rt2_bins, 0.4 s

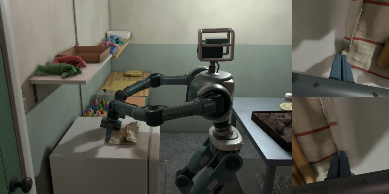R 604 -62 27, 25 1 -97, 97 -1 25, 2. L 611 121 29, 25 0 -97, -97 2 -25, 2. Base. Camera 320 1575 773, 5 -95 -32, -100 -5 0

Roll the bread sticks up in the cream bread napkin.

0 130 128 123 128 128 128 255 130 128 123 128 129 128 255 128 128 128
